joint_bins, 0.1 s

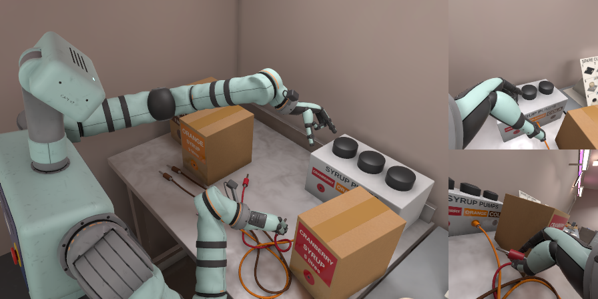R joints 27 18 -27 129 17 -140 140, 488 -212 95, 57 -3 -82, 40 -87 31, 6, tips 13 26 104, 14 51 106, 5 38 53. L joints 99 13 -46 51 74 -66 93, 671 -156 283, 4 -68 -73, -100 -7 1, 54, tips 13 6 105, 13 -84 105, 5 -37 62. Torso joints 212. Base. Camera -1 -650 828, 47 65 -60, 81 -59 0

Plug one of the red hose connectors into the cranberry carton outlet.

114 126 131 136 116 132 129 0 128 128 128 128 128 128 128 128 128 128 128 128 128 128 128 128 171 128 128 128 128 128 128 128 128 128 128 128 128 128
